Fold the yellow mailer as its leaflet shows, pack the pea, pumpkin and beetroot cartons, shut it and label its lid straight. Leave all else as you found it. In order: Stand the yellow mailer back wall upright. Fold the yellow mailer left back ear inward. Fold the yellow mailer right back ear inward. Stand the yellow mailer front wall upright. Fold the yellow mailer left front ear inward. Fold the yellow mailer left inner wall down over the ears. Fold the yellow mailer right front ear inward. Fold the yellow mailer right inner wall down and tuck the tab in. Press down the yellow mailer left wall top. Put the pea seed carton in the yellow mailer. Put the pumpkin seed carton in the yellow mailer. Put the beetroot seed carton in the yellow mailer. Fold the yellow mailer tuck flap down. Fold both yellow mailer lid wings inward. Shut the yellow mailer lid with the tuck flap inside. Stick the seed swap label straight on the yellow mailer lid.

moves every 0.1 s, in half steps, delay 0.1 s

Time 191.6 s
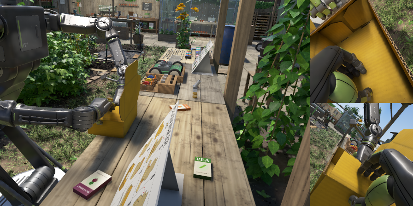C521 R452605474511578562513437577047t515517624i521577625m504579626r487577622l472579609e375574418 L463623513499600501504499600029t516474624i521431625m504429625r487428622l473425609e436525582

R500506497507500499500
R499510493513500499500t500505500i500495500m500494499r500494500l500495500
R499510493516500499500t500504500i500496500m500494499l500497500
R499512493514500498500t500503500i500496500m500494500e504508510
R499514493514500498500m500495500e507506510
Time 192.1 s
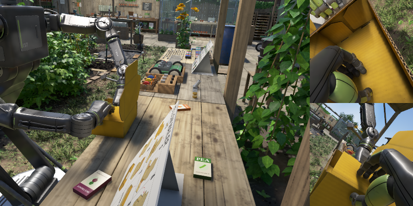C521 R452606473512571569512430570036t515523624i521572625m504574625r487570622l472573609e376576420 L463623513500600501504499600029t516474624i521431625m504429625r487428622l473425609e436525582

R499514496514500498500t501509498i500495499m500497499
R499512496511500498500t502523493i500488497m500492497
R499514496510500499500t503528490i500484496m500490497
R500514500t501516495i500488497m500494499r500496500l500496500
R500514506500498500500t500504499i499494499m500499500
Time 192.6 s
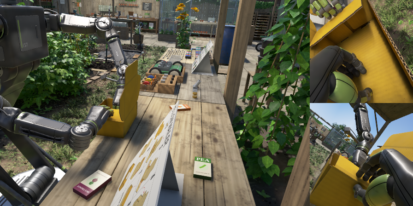C521 R452609470513562577510422561012t516541620i521567625m504569624r487569622l472571609e377578424 L463623512500600501504499600030t516475624i521432625m504429625r487428622l473425609e436525582

R501516510490500501500t500495502i499497499m500501500
R501518513481500504500t499489503i500499500m500501500
R502520514476500506500
R502522514473500506500t499493502i500499500m500501501
R501524516467500506500t500492502i500500501m500499501r500503500l500503500 L497522508
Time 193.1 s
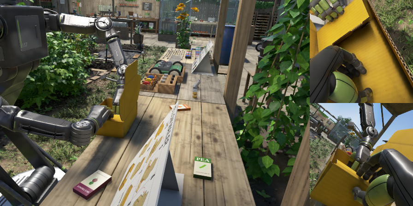C521 R452610471512571569511430570024t515532623i521570625m504571624r487568622l472568609e377577422 L463623513500600501504499600030t516475624i521432625m504429625r487428622l473425609e436525582

R501522513466500507500r500502499
R500516508477500505500t500495501m501497501r500501499
hold
Ri500496499m501496500
R500500500500500500500
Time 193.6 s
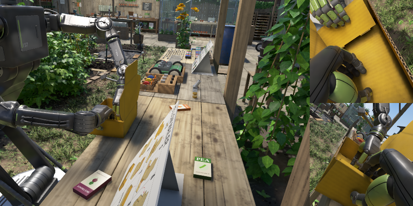C521 R452613473509583556513444582032t515524624i521571626m504571626r487571621l472571609e377575419 L463623513500600501504499600030t516474624i521431625m504428625r487428622l473425609e436525583

Ri500496499m500496499r500499500
hold
Rm499496499
Ri499497500
R500500500t500501500
R500502500493500501500i500496500
R500506503484500504500
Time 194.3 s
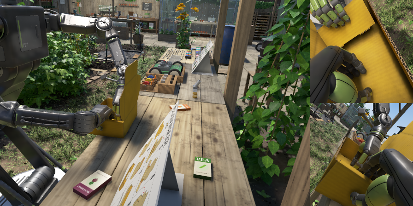C521 R452613473509583555513444582031t515524624i520570626m504569626r487570621l472571609e377575419 L463623513500600501504499600030t516474624i521431625m504428625r487428622l473425609e436525583

R500510503480502505500m500497499
R500512503477502505500i500497499
R500512506473500503500i500498499m501498499
R500512506472500505500
R500510506474500505500
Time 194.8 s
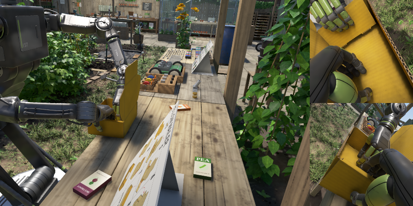C521 R452616473506593537515462592029t515525624i521568625m504568625r487570621l472571609e378572417 L463623513500600501504499600030t516474624i521431625m504428625r487428622l473425609e436525583

R500510506477500505500i500499500m500499500
R503510506479500504500
R503510506479500504500m499500500
R500510506479500504500i499500500
R500510506479500504500
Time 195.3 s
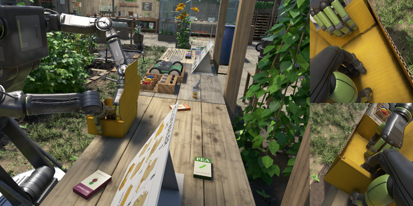C521 R452619474502599517516483597029t515525624i521568625m504568625r487570621l472571609e382569417 L463623513500600501504499600030t516474624i521431625m504428625r487428622l473425609e436525583

R500508506483500502500
R501504504490500501500m501500500
Ri501500500
hold
hold
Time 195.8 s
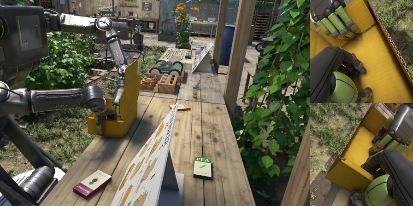C521 R452621474501600506516494599030t515525624i521569625m504569625r487570621l472571609e384567417 L463623513500600501504499600030t516474624i521431625m504428625r487428622l473425609e436525583

R499500499504500499500t500505500m500501500r500496500l500495500
R499500496507500499500
R499500493507500499500t500505500r500496500l500495500
R499500496507500499500t500501500r501500500l501499500
R499500496507500499500t501515495i500492498m500496499r500498499
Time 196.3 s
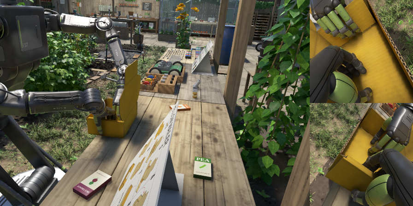C521 R452621473502599511516489598026t515529625i521570625m504570625r487568622l472566609e383568417 L463623513500600501504499600030t516474624i521431625m504428625r487428622l473425609e436525583

R499498496510500499500t503529488i499484495m500492497r500496499
R499498496510500499500t505537481i499478492m500489496r500494498
R500496500509500497500t505532484i499482494 L497520508
R501492504i499483494m500493498r501497500l500498500
R500490508i499484495l500497500
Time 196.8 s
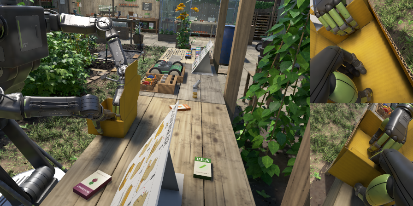C521 R452622471503598518516482597004t515542621i521560623m504562622r488563620l473566609e381569416 L463623512500600501504499600030t516475624i521432625m504429625r487428622l473425609e436525583

Rt504527486i500483494m500493499r500498500l500496500
Rt505529485r500497499l500497500
Rt505530484i500483493m500493498l500497500
Rt505531483i499482493m500492497
hold
Rl500497499
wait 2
R500496508497500500500t503525488i497487494m501494497r500499500l500498500
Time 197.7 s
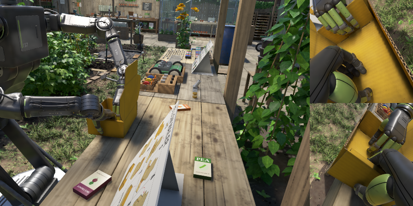C521 R452621471503598518516482597004t515541622i523559624m504559623r488561620l473562609e380569416 L463623513500600501504499600030t516474624i521431625m504429625r487428622l473425609e436525583

R500496508493500501500t502520492i498490496m501495498l500499500
R500498508491500503500t502516494i498492497m500496498r500500501
R501500507491500503500t502514495i500493498m500497499e510490499
R501502507490500501500t502512496i500494498m500498499
R500502506492500500500t501511496i500495498r500499500
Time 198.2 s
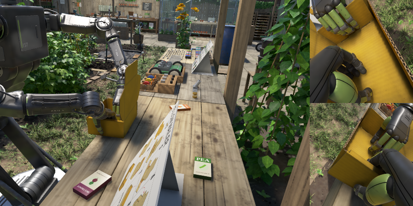C521 R452621472502599512516488598005t515540623i521559624m504559623r488561621l473562609e382568416 L463623513500600501504499600030t516474624i521431625m504428625r487428622l473425609e436525583

R500502506t501510497i499496499l500499500
R500502506499500501500
Rt501509497
Ri500497499l500499500
Rt501508497m500499499 L497514508
L497482508t499505500i500496500m500498500r500499500l500499500
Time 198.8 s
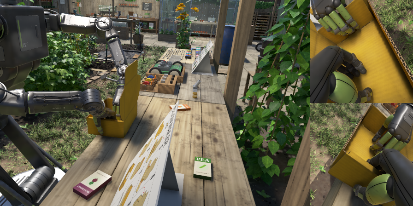C521 R452621472501600509516491598005t515539623i520559624m504560623r488560621l473561609e383567416 L463623513500600501504499600030t516474624i521431625m504429625r487428622l473425609e436525583

L495446510501502499500t499507500i500494500m500496500r500497500l500497500
R498500504m500498499 L496414504t500507500i500494500m500496500r500495500l500496500
Rt500507498 L493408504m500497500
R496498501 L493414504499500499500
R499498501 L494430503494496500500
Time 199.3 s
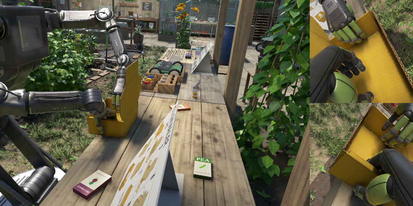C521 R452621472501600509516491598006t515539623i521560624m504560623r488561621l473561609e383567416 L463608514500600501505499600044t515482624i521424625m504424625r487423622l473421609e435511585

R511498500m500497499r500499500 L494460500486486497500
R527496499 L494486497479478495500
R537496498 L493500498476474495500
R541496497 L493502498476472495500
R541496494 L492500497475472494500
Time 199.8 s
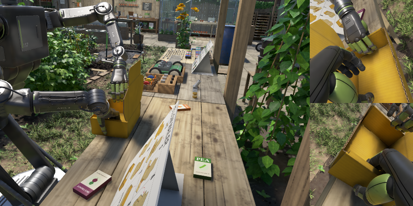C521 R457621471501600509516491598006t515539623i521560625m504560623r488560621l473561609e387567419 L462599513505599488490513599045t515483624i521423625m504424625r487423622l473421609e433507595

R540496493r500498499 L490500495475474494500
R538496494 L490502495475474494500
R540496496 L490502495475474494500
R540496496r500499500 L492502497476472495500
R534498495l500499500 L492502494476472495500
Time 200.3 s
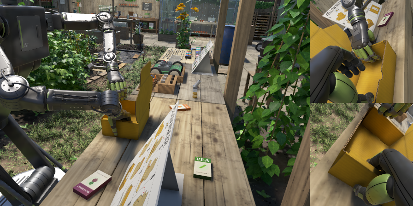C521 R469621469501600509516491598006t515539623i521560625m504560623r488560621l473561609e396565426 L460600510516593468468536588045t515483624i521423625m504424625r487423622l473421609e430521608

R520498498 L491500481482470495500e496548501
L491500467490468498500e512524466
R499498499l500498499 L490500452499466501500e525510436
L492502445501464504500e528504422
L493502443504464504500e525506407
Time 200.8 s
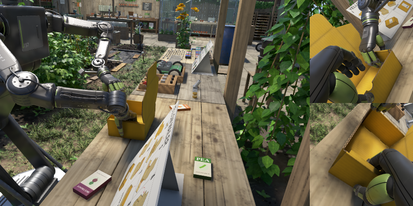C521 R474621469501600508516492598006t515539623i521560625m504560623r488560621l472560609e401563430 L459600503529588463445547569045t515483624i521423625m504424625r487423622l473421609e431532605

Rr500498499l500499500 L493502446504462504500e518514406
R497498503l500500501 L492500445504462504500e511520401
L492500445504464504500e506518404
Rr500499500l500499500 L493500446504464504500
L493500446504464504500
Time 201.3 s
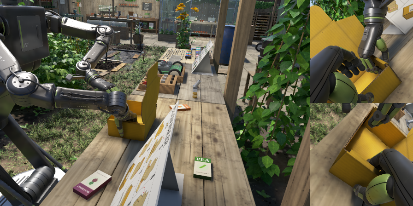C521 R474621469501600508516492598006t515539623i521560625m504560623r488559621l472560610e401563430 L458601488535591477423542547045t515483624i521423625m504424625r487423622l473421609e435535580

L493500443504464504500
L494500447503466503500e474542414
L495498469503478500500e479536451
hold
hold
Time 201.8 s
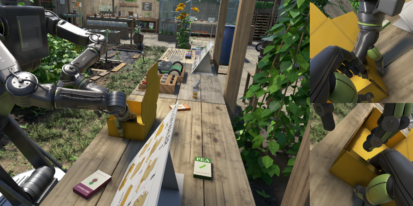C521 R474621468501600508516491598006t515539623i521560625m504560623r488559621l472559609e401563430 L456602475537593491410538523045t515483624i521423625m504424625r487423622l473421609e430544558

hold
hold
hold
R496496501
R493496501
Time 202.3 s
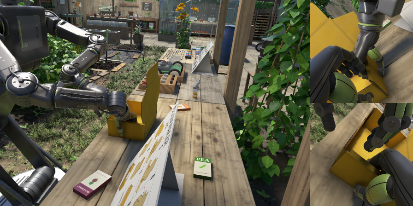C521 R474621469501600508516492598006t515539623i521560625m504560623r488559621l472559609e401563430 L457602475537593491411538523045t515483624i521423625m504424625r487423622l473421609e430544558

hold
R497496503
Rr500499499
hold
L498502504
Rt499508497 L501512507
L501518510e494526511
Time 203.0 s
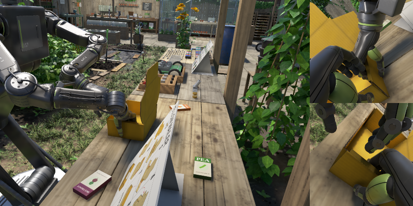C521 R473621469501600508516492598006t515539623i521560625m504560623r488559621l472559609e400563430 L457602475537592491411538524045t515483624i521423625m504424625r487423622l473421609e430545558

L501520507e491532511
L500516503e493524504
L499506501e496512501
hold
hold
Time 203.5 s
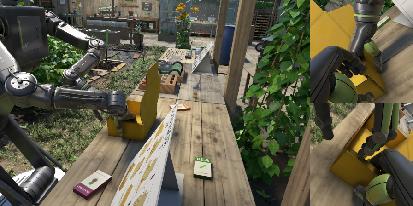C521 R473621469501600508516492598005t515540623i521560625m504560623r488559621l472559609e400563430 L457607476537593491411538524045t515483624i521423625m504424625r487423622l473421609e429550560

hold
L499500501
L499506501
L497510503
L497512503
L498516504
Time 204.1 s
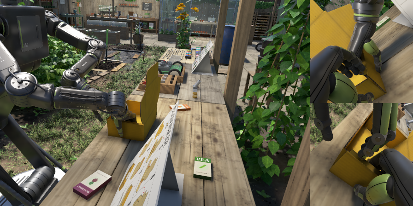C521 R473621468501600508516492598006t515539623i521560625m504560623r488559621l472559609e400563430 L457607476538592491411539523046t515483624i521422625m504424625r487423622l473421609e428551560

L500522503
Rt500507498 L501524504501500504500
L501526504i502503501
L501528504
Rt501508497 L501530504i502504501
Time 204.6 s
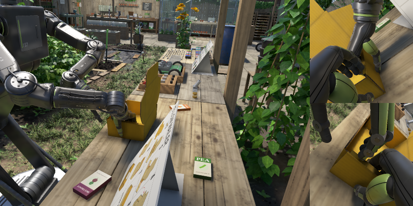C521 R473621469501600508516492598006t514539623i520560625m504559623r488559621l472559609e400563430 L457608476540591489412541523046t515483624i520421625m504424625r487423622l473421609e428552560

Rt501509497m500497499r500500501 Li502505501
Li502506501
Li501507501
Rr500499500 Li501508501
hold
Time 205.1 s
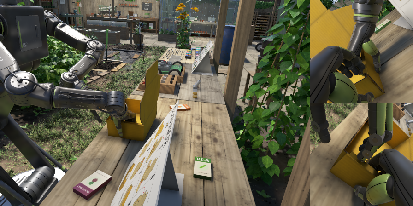C521 R473621469501600508516492598006t514538623i520560625m504559623r488559621l472559609e400563430 L456608476541591488412542523047t515484624i521420626m504424625r487423622l473421609e428553559

Rt501506498i500498499m500498499 L505530506i501509500
R501498504t500501500i500499500m500499500r500501500
R503496506t500498500i500502500m500502500r500502500l500502500 Li500509500
R501498507t500497500i500504500m500504500r500505500l500504500 Li500509500
R503498506t501493499i500506500m500506500r500508500l500508500 Li500510499
R503500503t501493500i500504501m500504502r500506500l500508500 L504526507
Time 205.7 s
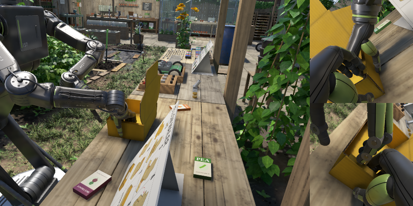C521 R473621470501600508516492598014t513533624i520562624m504561623r487562621l472562609e401563430 L457608476541591488412542523046t515484624i521421626m504424625r487423622l473421609e428553559

Rt502493500m500503502l500506500 L503524506i501511499e493518504
Rt501497501i500501501 L501520504e491522505
Rm500501501 L500518506e491520505
Rt500501500 L498516504i500510500e493518504
L498514504e494516503
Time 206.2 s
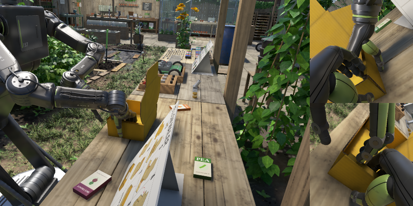C521 R474621470501600508516492598024t515527625i520566626m504566625r487566621l472569609e401563431 L457607476539591489412541523045t515484624i522423625m504424625r487423622l473421609e427556561

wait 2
Li500509499
hold
L497516503
L497512503e494510500
L497510503i500508499e491516503
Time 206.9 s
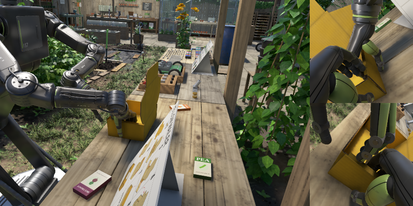C521 R474621470501600508516492598024t515528624i520566626m504566625r487566621l472569609e401563430 L457607476539592490411540523045t515484624i521424626m504424625r487423622l473421609e427557561

L497508503e493516504
L496504504e493516504
L496502504e493514504
L496500504e494512503
Li499507499
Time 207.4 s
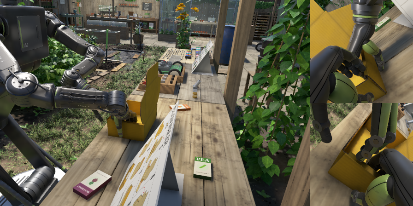C521 R474621469501600508516491598024t515528624i520566626m504566625r487566621l472569609e400563430 L457607476537592491411539523044t515484624i521425626m504424625r487423622l473421609e425560562

Li499505499
hold
Li500503499
hold
Li500502499
L497504503
L497506503i500501500e493510498
L497510503e489518500
L500514503i500501500e487520501
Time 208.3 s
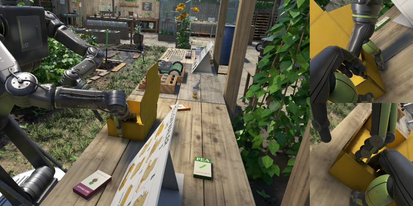C521 R474621470501600508516492598024t515528624i520566626m504566625r487566621l472569609e400563430 L457607476537592491411538524044t515484624i521425625m504424625r487423622l473421609e424561563

L500518503i500501500e487522501
L500522503i500500501e486520500
L501524504i501500501e486520500
L501528504e484522501
L503530506e487520501
